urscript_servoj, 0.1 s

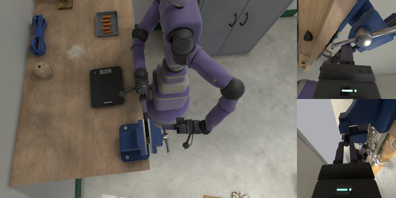R joints 56 -23 -88 70 -141 3 -79, 224 358 988, 0 100 0, -1 0 -100, 15. L joints 84 132 -141 97 36 63 -32, 140 425 921, 98 -14 -14, 19 52 83, 0. Torso joints 347. Camera 229 597 1761, -3 -35 -93, -99 11 -1
servoj([0.9697, -0.3983, -1.5336, 1.2166, -2.4664, 0.0552, -1.3766]) # right
rq_move(198) # right
servoj([1.4721, 2.2999, -2.4556, 1.6843, 0.6364, 1.1014, -0.5575]) # left
rq_move(255) # left
set_torso([0.347])

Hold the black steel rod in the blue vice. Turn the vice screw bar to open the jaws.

servoj([0.9737, -0.3991, -1.5379, 1.2152, -2.5430, 0.0473, -1.3002]) # right
rq_move(251) # right
servoj([1.7195, 2.2951, -2.5565, 1.4689, 0.4757, 1.1159, -0.4244]) # left
rq_move(254) # left
set_torso([0.346])
